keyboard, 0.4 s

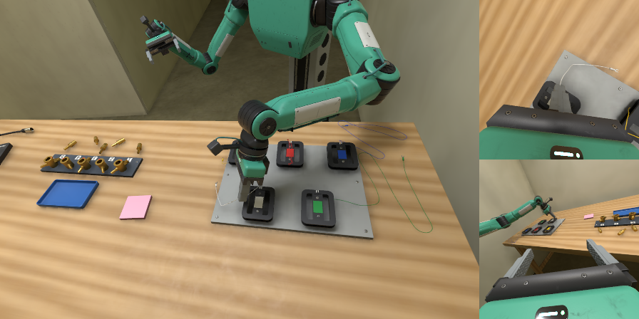R -362 401 982, 35 16 -92, -93 15 -33, 110. L -61 519 346, -28 90 -32, -21 27 94, 0. Camera 586, -10 74 67, 99 13 0

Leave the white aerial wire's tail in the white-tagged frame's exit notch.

R> w1 L> d24 f12 s19 i4 q7 l10
